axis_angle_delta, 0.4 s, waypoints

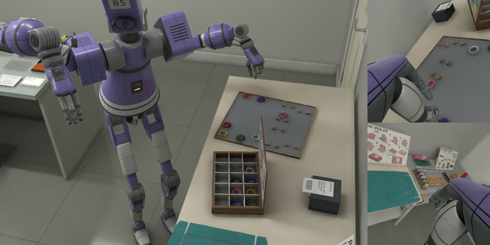R 430 -321 572, 0 0 -100, 100 0 0, 96, tips 15 -12 123, 21 106 124, 4 106 125, -13 107 122. L 70 578 177, 1 0 -100, -97 -24 -1, 5, tips 15 -33 124, 15 -61 125, 7 -44 74, -10 -40 66. Base. Camera 1574 -434 1397, -71 30 -64, 43 90 -6

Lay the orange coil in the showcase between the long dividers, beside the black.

right position: 0.0 0.0 0.0; rotation: -0.90 0.43 -0.13 0.1
left position: -3.8 1.1 -8.6; rotation: 0.22 0.96 0.18 0.3; gripper: 0.5; thumb: 0.0 -0.1 0.0; index: 0.0 0.0 0.0; middle: 0.0 0.0 0.0; ring: 0.0 0.0 0.0
